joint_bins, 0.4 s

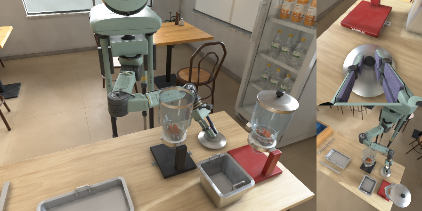R joints 23 93 -92 129 44 -76 -98, 657 342 813, 62 39 -68, 53 -85 -1, 25. Torso joints 568. Camera 1397 -135 1554, -80 20 -57, 24 97 1

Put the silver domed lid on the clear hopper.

128 132 135 128 136 126 126 2 128
